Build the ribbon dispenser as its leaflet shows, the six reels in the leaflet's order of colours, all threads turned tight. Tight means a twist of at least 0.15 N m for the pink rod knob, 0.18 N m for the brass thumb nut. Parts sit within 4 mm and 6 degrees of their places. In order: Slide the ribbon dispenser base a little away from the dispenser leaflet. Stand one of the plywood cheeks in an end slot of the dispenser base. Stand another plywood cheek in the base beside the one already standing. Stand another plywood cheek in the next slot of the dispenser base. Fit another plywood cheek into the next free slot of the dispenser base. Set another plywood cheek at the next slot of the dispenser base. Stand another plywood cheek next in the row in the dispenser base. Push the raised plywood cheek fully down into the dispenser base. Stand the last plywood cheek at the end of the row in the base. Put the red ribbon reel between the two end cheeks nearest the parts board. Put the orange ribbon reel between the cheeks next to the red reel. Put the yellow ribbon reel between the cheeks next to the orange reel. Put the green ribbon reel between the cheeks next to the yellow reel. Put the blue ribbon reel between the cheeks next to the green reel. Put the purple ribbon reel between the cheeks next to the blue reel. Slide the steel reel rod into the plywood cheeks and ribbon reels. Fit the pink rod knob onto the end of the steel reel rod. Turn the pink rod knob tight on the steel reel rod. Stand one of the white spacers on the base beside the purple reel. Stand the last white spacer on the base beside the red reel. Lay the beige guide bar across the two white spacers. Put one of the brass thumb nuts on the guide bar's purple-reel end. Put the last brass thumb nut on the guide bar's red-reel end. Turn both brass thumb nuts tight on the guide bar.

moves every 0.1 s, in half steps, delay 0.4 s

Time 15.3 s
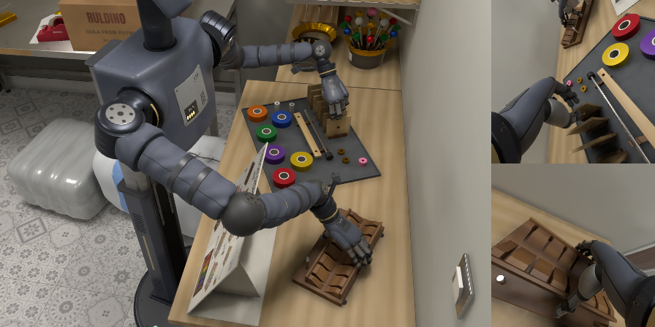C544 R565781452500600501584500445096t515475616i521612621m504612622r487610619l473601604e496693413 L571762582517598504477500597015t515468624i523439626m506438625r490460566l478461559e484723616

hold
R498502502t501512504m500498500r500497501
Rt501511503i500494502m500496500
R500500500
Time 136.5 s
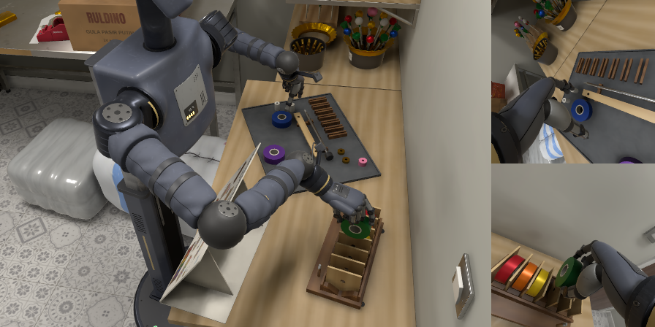C544 R566744447524597491589474462045t514506624i515588626m506545563r490543556l478542551e487681397 L535759598483598497460490409092t515507625i524399625m507399625r490460566l479461559e472705629

L500520500
hold
hold
hold
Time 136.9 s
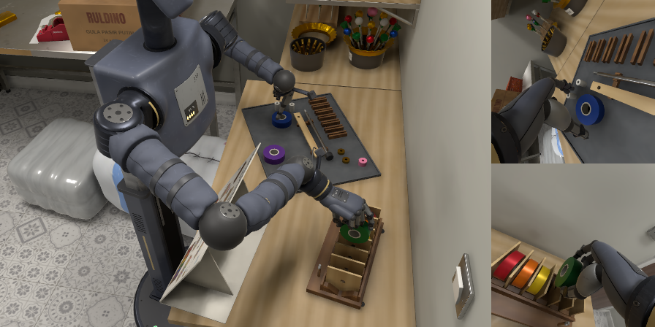C544 R566746447524597490589474463045t514506624i515588626m506545563r490543556l478542551e487683397 L528773606476597508467500406092t515506625i524399625m507399625r490460566l479461559e471706628

hold
L500514500
R500502500 L500526502t500498500i500505500m500504500
R500516500 L500532502t500497500m500505500
R502534502 L500530500502500500500t500497500i500505500e507508495
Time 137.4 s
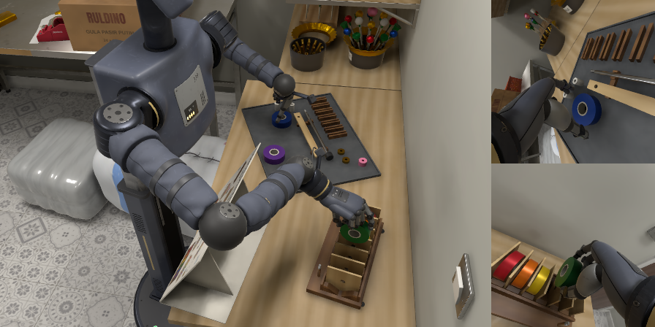C544 R566746447524597490589474463045t514506624i515588626m506545563r490543556l478542551e487683397 L528776606476597508467500406092t515507625i524399625m507399625r490460566l479461559e471707627

R502556502 L500518498t500497500i500505500m500505500
R500572502 L500506500t500497500i500505500m500505500
R498572500e502536517 Lt500497500i500505500m500505500
R498562498t502516499r500501500 Lt500497500i500505500m500505500
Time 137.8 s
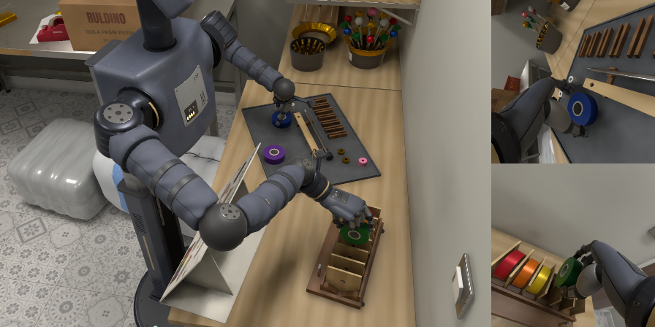C544 R566749447524597490589474463045t514506624i515588626m506545563r490543556l478542551e487683397 L528781606475597508467500406085t515504625i524404625m507403625r490460566l479461559e471709626

R500548500 Li500505500m500505500
R500538502t502512500i501488500 Lt500497500i500505500m500505500
R500520500t500504500i500496500r500499500 Lt500502500i500499500m500505500
R498508498t499499500i500501500 Lt500501500i500501500m500501500
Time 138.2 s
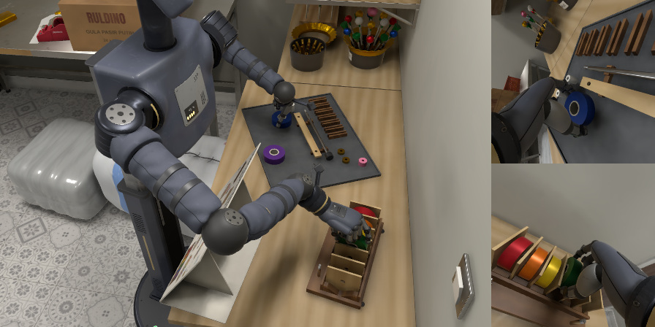C544 R566763447524597490589474463045t514506624i515588626m506545563r490543556l478542551e487691401 L528783606475596509467500406076t515500625i524410625m506409625r490460566l479461559e472710626

Rt499498500i500502500 Lt500494500i500503500m500502499r500500499
Rt499497500i500503500 L500496500t500486501i499507500m500504499r500500497l500500497
Rt499496500i500504500 L500484498t500484501i499508500m500506499
R500496500t500494500i500506500m500499505r500498503l501498502 L503468495498502500500r500500497
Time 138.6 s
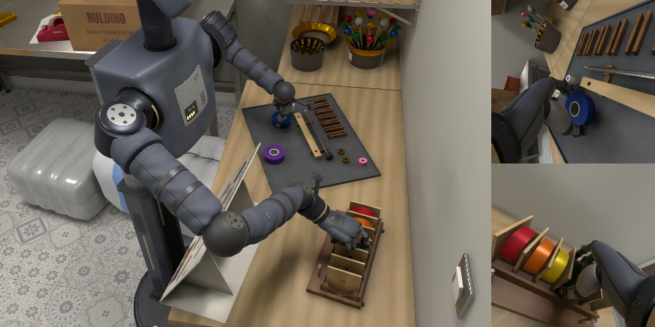C544 R566769447524597490589474463046t515506624i515589625m506545563r490543556l478542551e487696403 L528783606475596509467500406074t515502625i524412625m506413626r490460566l479461559e472710626

R500484500i500504500m500498507r500498506l500499503 L518450473491506496500t501486500i500509500m500508499r500500497l501499498
R500466500t501496500m500498508r500500505l501498505 L536438451483512492500r500500497l501499498
R500440502m500500506r500500503l500499503e505462487 L552430434476516490500r500500497l501499498e528496504
R501420504t500497500i500502500m500501504r500500502l501498503e507450485 L558430425472520490500r500500497l500500498e536498502
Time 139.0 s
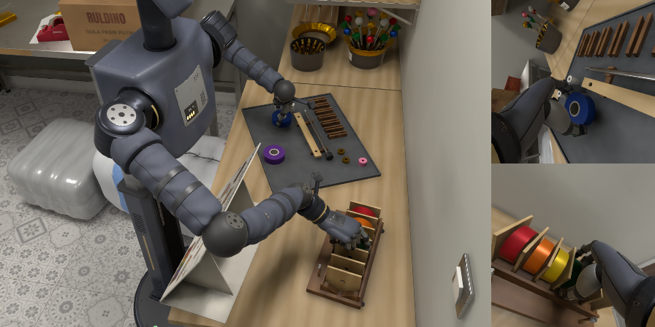C544 R566770447524597490589474463052t514502624i515593625m506545563r490542556l478542551e487696403 L528780606475597509467500406071t515499625i524413625m506413625r490460564l479461557e472709626

R504410517502498498500r500500502l500499503e507452487 L561430421472520488500e542506497
R505410532507496495500r500500502e506460491 L561432421472520488500t501485501i499508500m500506500r500499497l500500498e545512492
R507412553512492490500m500500501r500500502e510468500 L561432421472520488500e552512489
R510416574515490487500r500500502l500500502e516476510 L561430421470520489500e556510486
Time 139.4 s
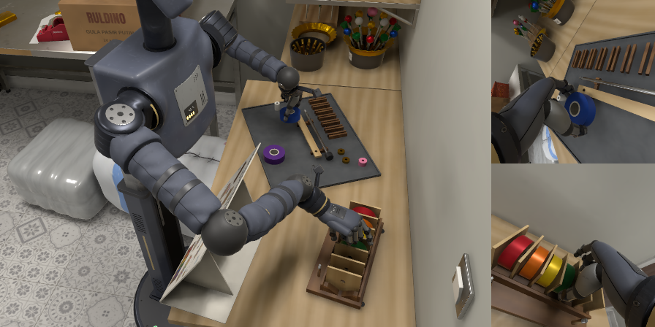C544 R566760448524596490589474463057t515497624i515596625m506543572r490541562l478540556e487692401 L537767595481598497458489410070t515499624i524414625m507414625r490460560l479459554e475708627

R513424589520488486500e520486519 L561432421470520489500r499499499l500499499e561508485
R515432596522486484500r500500501e523494526 L561432421472520488500
R515436598522486482500e524498530 L561432421472520488500
R515434600520486482500e526498532 L561432419470520487500r500498499
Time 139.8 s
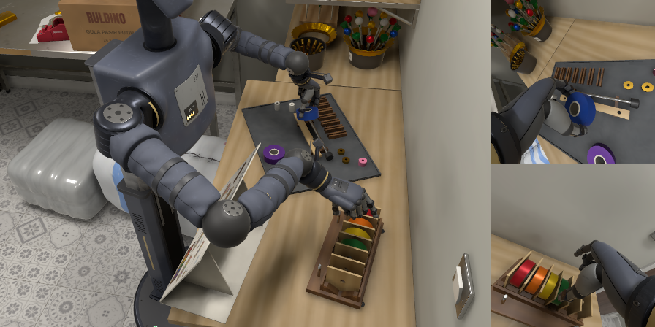C544 R568741456529596498589472465061t515495624i515598625m506544574r490541564l478539558e489683399 L550752577488597480443477421070t515499625i524414625m507414625r490459557l479459552e485710626

R513436597520486482500e527500537 L561434419470520489500
R513436597522486482500e526506541 L561432419470520489500
R515436598522486482500e525506543 L563432422470520487500
R515438598522486482500e526504547 L563434422470518487500
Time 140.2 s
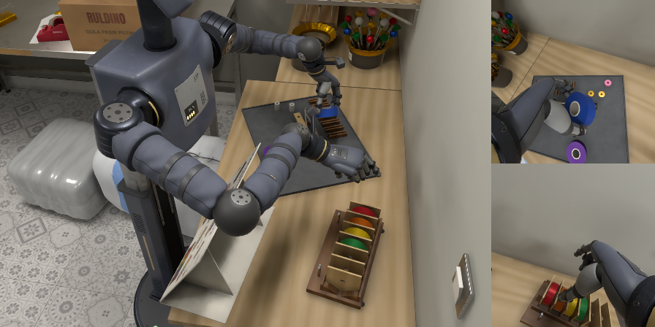C544 R571726478540591515589466468061t515495624i515598625m506543574r490541566l478539560e494681404 L563737559492592461430467437070t515499625i524413625m507414626r490459557l478459551e499710622

R514440593520486482500e525504551 L560438423472518490500
R512444585520488484500e521506546 L555444430476516490500
R509460561515492489500e514508536 L540458448481512492500
R506476538510494492500e509504523 L526474467487508493500
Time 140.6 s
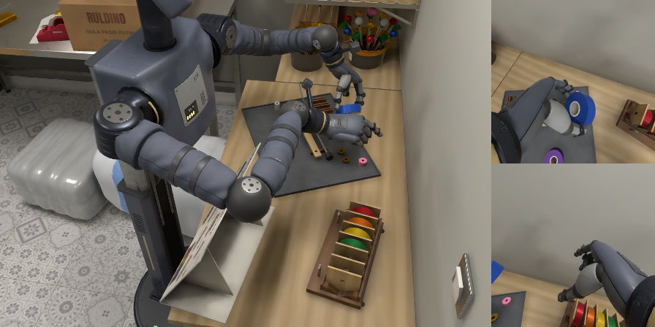C544 R575712499548581533587460472061t515495624i515598625m506543574r490541566l478539560e500681413 L576723542492583444419462455070t515499625i524413625m507414626r490457556l478459551e513710616

R502488517e504500509 L510488482493504496500
hold
hold
hold
